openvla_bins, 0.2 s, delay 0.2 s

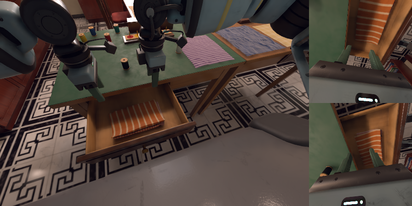R -8 -96 395, -1 55 84, 29 80 -52, 53. L -191 -41 363, 0 55 83, 30 80 -53, 55. Base. Camera 1140, 0 -54 -84

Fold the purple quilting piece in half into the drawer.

120 102 140 128 128 128 124 119 102 140 129 128 128 127 128 128 128
